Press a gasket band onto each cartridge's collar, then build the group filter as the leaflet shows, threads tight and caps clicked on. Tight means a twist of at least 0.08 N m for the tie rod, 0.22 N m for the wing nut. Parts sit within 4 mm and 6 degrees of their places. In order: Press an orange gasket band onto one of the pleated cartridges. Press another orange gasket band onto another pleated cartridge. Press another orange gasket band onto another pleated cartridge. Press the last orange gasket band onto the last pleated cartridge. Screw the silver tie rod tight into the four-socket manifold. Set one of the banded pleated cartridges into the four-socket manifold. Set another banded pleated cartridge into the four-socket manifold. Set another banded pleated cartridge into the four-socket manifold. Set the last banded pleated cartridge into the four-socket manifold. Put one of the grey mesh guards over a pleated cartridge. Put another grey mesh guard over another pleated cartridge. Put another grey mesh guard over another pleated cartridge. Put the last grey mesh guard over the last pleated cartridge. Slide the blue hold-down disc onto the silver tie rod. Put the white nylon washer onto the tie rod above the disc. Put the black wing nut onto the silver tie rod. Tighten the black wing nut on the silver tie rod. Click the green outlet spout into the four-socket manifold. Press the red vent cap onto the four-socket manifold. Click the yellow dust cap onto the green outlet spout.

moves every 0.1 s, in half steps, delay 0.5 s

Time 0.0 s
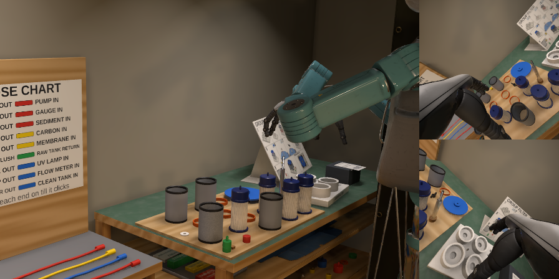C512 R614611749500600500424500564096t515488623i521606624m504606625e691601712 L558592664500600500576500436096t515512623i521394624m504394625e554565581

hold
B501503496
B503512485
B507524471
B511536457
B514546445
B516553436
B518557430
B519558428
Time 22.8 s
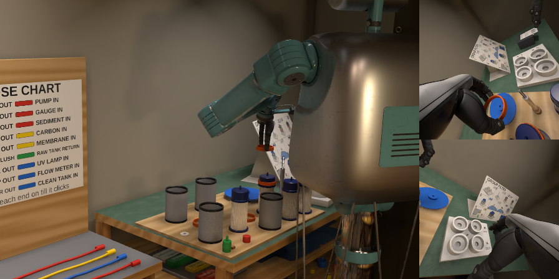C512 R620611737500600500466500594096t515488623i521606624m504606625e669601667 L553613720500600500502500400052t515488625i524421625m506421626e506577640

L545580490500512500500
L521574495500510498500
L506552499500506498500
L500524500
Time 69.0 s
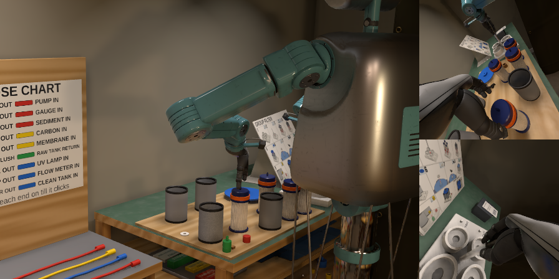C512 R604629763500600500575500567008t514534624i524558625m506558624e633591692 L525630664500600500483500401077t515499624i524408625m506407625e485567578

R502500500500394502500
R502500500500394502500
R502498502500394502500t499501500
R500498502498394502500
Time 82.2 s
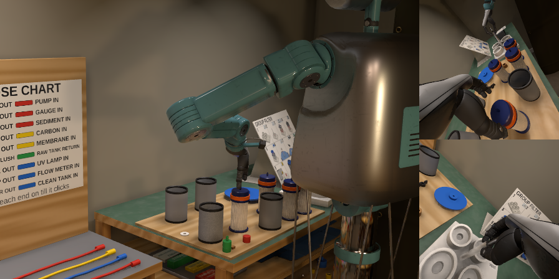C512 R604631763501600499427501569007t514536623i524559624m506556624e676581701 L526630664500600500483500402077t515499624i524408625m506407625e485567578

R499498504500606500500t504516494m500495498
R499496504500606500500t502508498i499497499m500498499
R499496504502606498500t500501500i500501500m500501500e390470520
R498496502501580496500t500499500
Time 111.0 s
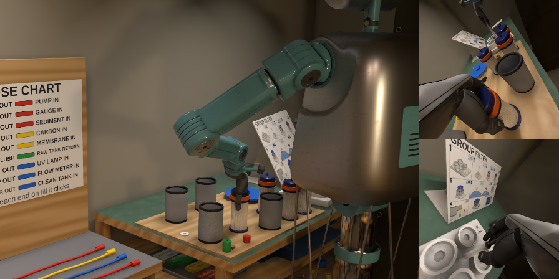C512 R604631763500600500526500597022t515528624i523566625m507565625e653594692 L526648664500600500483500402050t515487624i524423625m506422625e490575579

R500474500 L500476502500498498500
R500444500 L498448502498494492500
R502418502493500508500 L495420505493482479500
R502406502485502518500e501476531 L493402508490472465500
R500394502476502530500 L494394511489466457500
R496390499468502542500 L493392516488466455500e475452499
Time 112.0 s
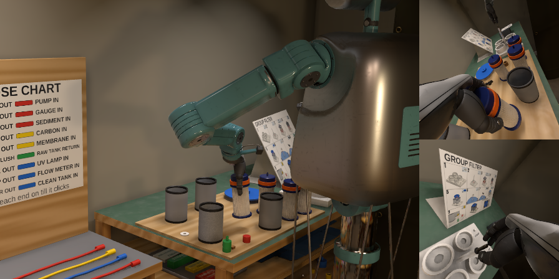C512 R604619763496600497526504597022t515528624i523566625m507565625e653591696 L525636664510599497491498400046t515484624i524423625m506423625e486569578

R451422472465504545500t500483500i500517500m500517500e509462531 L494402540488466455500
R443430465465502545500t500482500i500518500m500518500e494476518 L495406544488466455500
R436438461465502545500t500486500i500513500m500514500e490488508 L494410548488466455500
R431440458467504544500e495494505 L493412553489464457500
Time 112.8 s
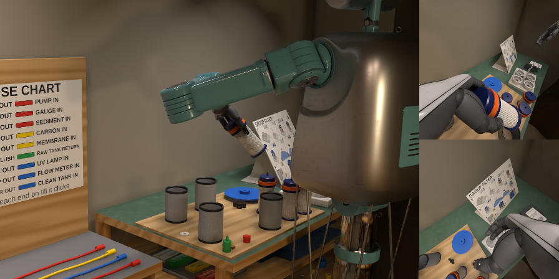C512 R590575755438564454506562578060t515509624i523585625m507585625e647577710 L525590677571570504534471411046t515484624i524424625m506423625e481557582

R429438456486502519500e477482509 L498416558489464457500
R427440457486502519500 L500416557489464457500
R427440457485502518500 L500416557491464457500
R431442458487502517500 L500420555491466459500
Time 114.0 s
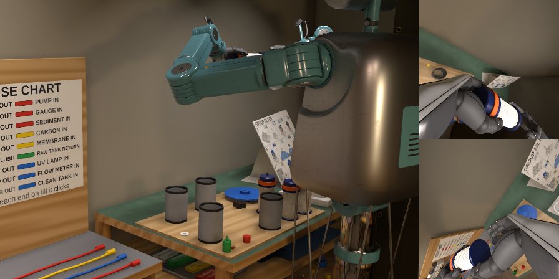C512 R548537729418501443468582547076t515501624i523592625m507593625e632570711 L524538712583502556534419452046t515484624i524424625m506423625e483547607

R463502473
R454502467
R459500470e483498496
R476500483e494498499
R492500493e500498500
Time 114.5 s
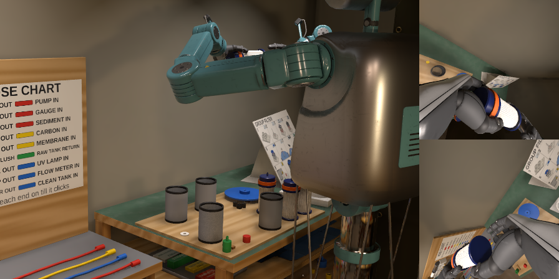C512 R547536729418500443468582547076t515501624i523592625m507593625e631570711 L524537713582500557533418453046t515484624i524424625m506423625e483547608

R500500500
Rt500503500i500497500m500497500
Rt500509500i500491500m500491500
Rt500513500i500487500m500488500
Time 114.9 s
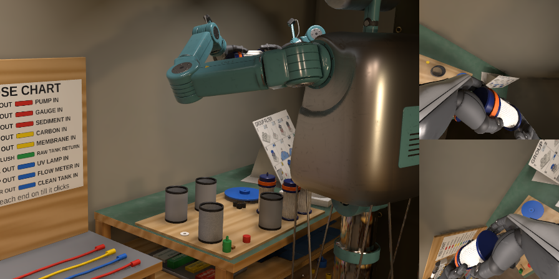C512 R540537724418500443468582547076t515501624i523592625m507593625e627570709 L524537713582500557533418453046t515484624i524424625m506423625e483547608

Rt500512500i500488500m500488500
Rt500511500i500495500m500489500
Rt500503500i500495500m500495500
Rt500498500i501500500m500501500
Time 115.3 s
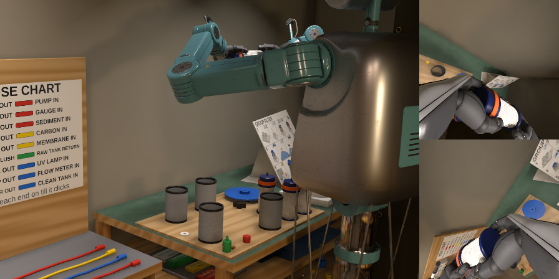C512 R538537722417500444468582547076t515501624i523592625m507593625e627570709 L524537713582500557533418453046t515484624i524424625m506423625e483547608

Rt501505500i500496500m500498500
Rt501513498i499494499m500494499
Rt501519497i499491499m499491498
Rt501517497
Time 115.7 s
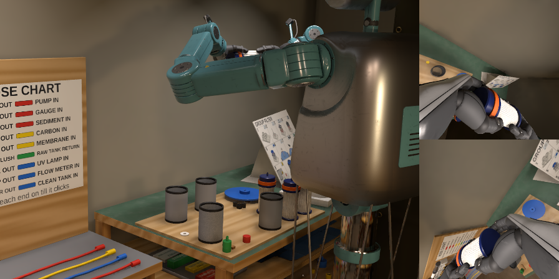C512 R538537722417500444468582547049t515514624i523579625m507578625e627570709 L524537713582500557533418453046t515484624i524423625m506423625e483547608

Rt501518497i499489499m500490498
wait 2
Lt500491499i499506499m500505499
Lt501500500i500500501m500501500
Lt500501500i500499500m500499500
Lt500501500i500498500m500498500
Lt500502500i500498500m500498500
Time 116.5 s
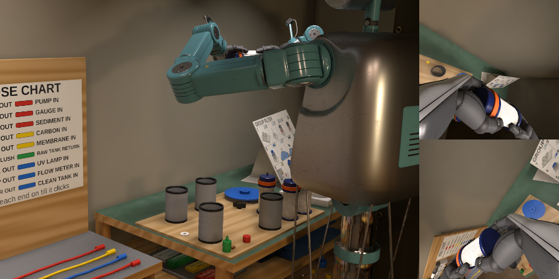C512 R538537722417500444468582547046t515516624i524577626m507577625e627570710 L524537713582500557533418453046t515485624i524423625m506423625e483547608

Lt500502500i500497500m500497500
Lt500508500i500492500m500491500
Lt500512500i500487500m500487500
Lt500510500
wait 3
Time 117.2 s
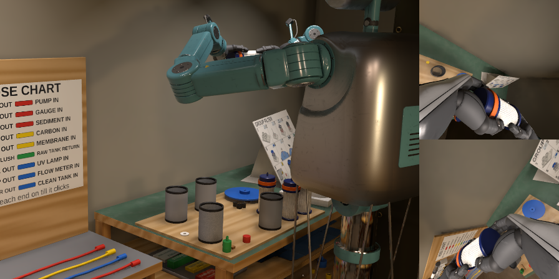C512 R538537722417500444468582547046t515516624i524577626m507577625e627570710 L524537713582500557533418453051t515487624i524421626m506421625e483547608

hold
hold
R519500512 L481500486
R539502526502500500500 L461500472
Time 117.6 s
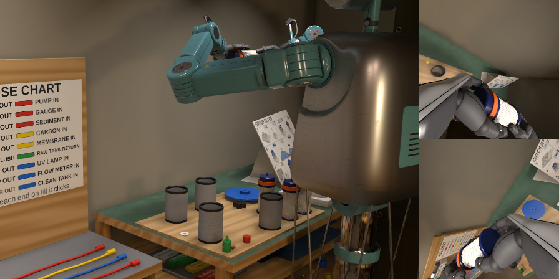C512 R538537722417500444468582547046t515516624i524577626m507577625e627570710 L524537713582500557533418453075t515498624i524408626m506408625e483547608

R557516535512494497500 L460506466498502502500
R569532534523484495500 L475516471499504506500
R575548535533478491500 L510532479502512518500
R577558532538474488500 L544550486505522532500e499504496
R576562528542472487500 L567564487505530542500
R575564526544470486500 L575570488506532548500
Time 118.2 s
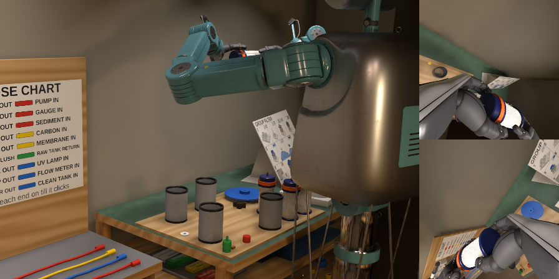C512 R541537725417501444468582548046t515516624i524577626m507577625e629570710 L520536710582500557533418453077t515499624i524408626m506408625e482547605

R575562526544470486500 L581574486507534550500
R575562525542470487500 L581576486506534548500
R575562525543470489500 L581574486504534548500
R575564525544470486500 L581574488504534548500
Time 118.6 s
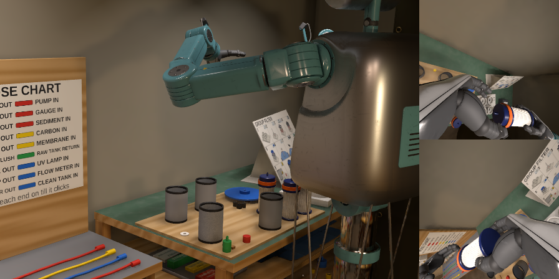C512 R557547731427519435466572560046t515516624i524577626m507577625e641571713 L522543705586510550539423449077t515499624i524408626m506408625e481548601

R575564525544472486500 L579576489507534550500
R572566521544472486500 L577580487507532550500
R566572520542470487500 L571586489506532548500e529508549
R561576517542470487500 L565590490506534548500
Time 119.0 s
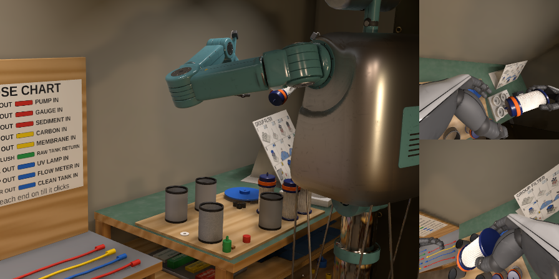C512 R573561737444546431458555572046t515516624i524577626m507577625e653571714 L538560701587539530548442435077t515499624i524408626m506408625e483550605

R554584515545472488500 L558596492506534548500
R547588510545472488500 L553600490507532550500
R539594508542470487500 L545602492507532550500e545520547
R532596505542470487500t503518497i499489498 L538604494506534548500e549520545
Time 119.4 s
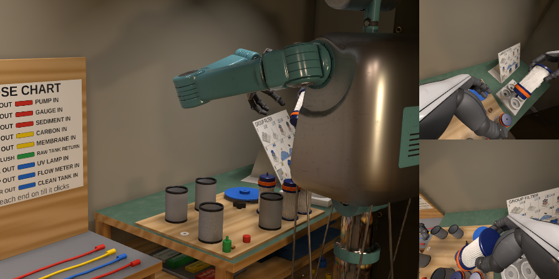C512 R587574741461569439448539576046t515516624i524577626m507577625e666572711 L552575699576564515549460422077t515499624i524408626m506407625e488552615

R523600501544472486500 L530608496504534548500e549524538
R514600499542474487500 L523608495506532548500e553528536
R507584496535476490500 L516592497507526540500e547524527
R503564495525482492500 L508570498504520530500
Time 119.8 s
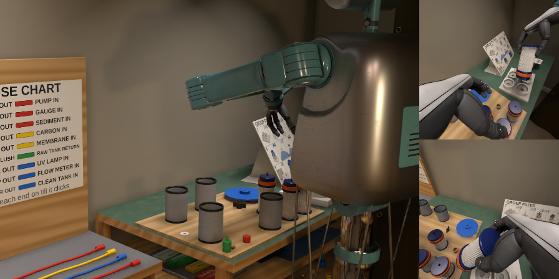C512 R602594746481590460433518572046t515516624i524577626m507577625e678575705 L565598696548588502537482409077t515499624i524407626m506407625e495556625

R500534498516490497500 L502538500501512516500
L500514498501504506500
hold
hold
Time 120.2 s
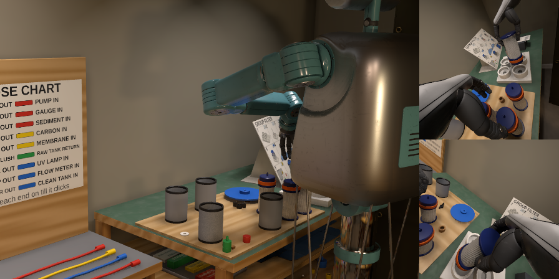C512 R607615748496599488421505561046t516516624i524577626m507576625e685579697 L571621695514599498518496402077t515499624i524407626m506407625e506561633

Rt500519497
R500500500
hold
hold
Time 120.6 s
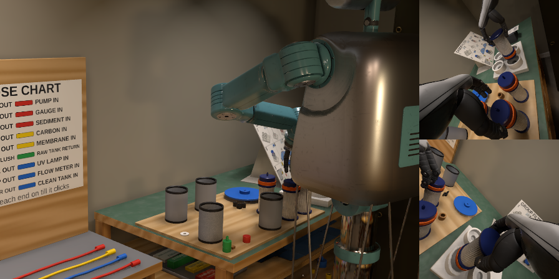C512 R608624748500600500416500554046t516516624i524577626m507576625e687581694 L571630695500600500508500400077t515499624i524407626m506407625e511563635

R500516500
R500532500502500502500
R500540500
R502536500500500502500
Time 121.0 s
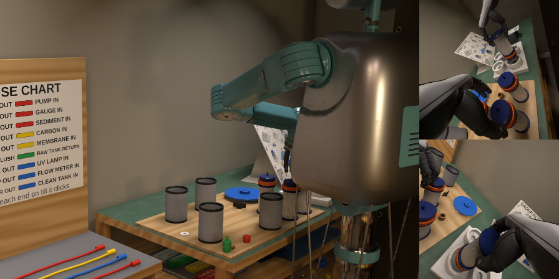C512 R608624748500600500416500554046t515516624i524577626m507577625e687581694 L571630694500600500509500400077t515499624i524407626m506407625e510564635

R500530498
R500522500
R500516500
R500514500
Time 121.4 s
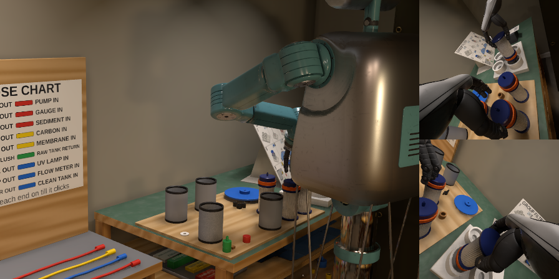C512 R608628748499600501416499554046t515516624i524576626m507577625e687582693 L571630694500600500509500400077t515499624i524407626m506407625e510564635

R500508500
hold
hold
R500502500t501509499i499495499m500495499 L500522502
